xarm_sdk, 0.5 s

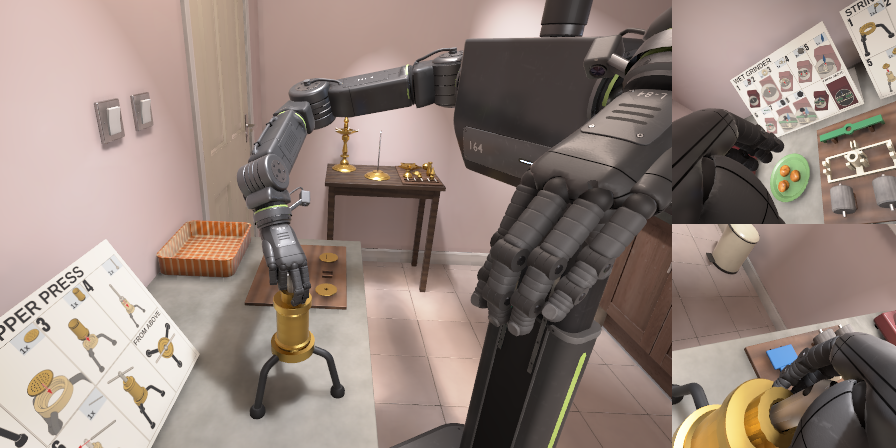R 478 -77 216, 0 -2 -100, -7 100 -2, 43, tips 12 12 104, 20 67 105, 5 67 105, -8 34 54, -18 33 49. L 453 344 473, 0 0 -100, -100 0 0, 81, tips 13 10 103, 18 -89 104, 3 -90 105, -11 -90 102, -24 -88 86. Base. Camera 669 478 599, -40 -82 -40, -91 42 4
right.set_servo_cartesian([477.9, -77.2, 216.4, -178.6, 0.0, -176.1])
right.set_gripper_position(450)
right.move_thumb(12.4, 11.7, 104.4)
right.move_index(19.9, 67.1, 105.4)
right.move_middle(5.1, 66.9, 105.5)
right.move_ring(-8.5, 34.0, 54.4)
right.move_little(-18.0, 32.9, 49.2)
left.set_servo_cartesian([453.1, 344.4, 473.0, 179.9, 0.0, -90.0])
left.set_gripper_position(850)
left.move_thumb(12.6, 10.4, 103.3)
left.move_index(17.7, -89.1, 104.2)
left.move_middle(3.4, -89.6, 105.2)
left.move_ring(-10.5, -90.1, 102.1)
left.move_little(-23.7, -87.9, 85.7)
base.move(0.0, 0.0, 0.0)

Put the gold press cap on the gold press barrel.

right.set_servo_cartesian([477.1, -74.1, 218.3, -179.8, -0.1, -167.9])
right.set_gripper_position(370)
right.move_thumb(13.0, 17.6, 103.9)
right.move_index(20.0, 62.0, 105.0)
right.move_middle(5.0, 62.4, 104.6)
right.move_ring(-8.5, 34.0, 54.7)
right.move_little(-17.4, 32.7, 49.9)
left.set_servo_cartesian([453.4, 345.1, 472.6, 179.9, 0.0, -90.0])
base.move(0.0, -0.1, 0.0)
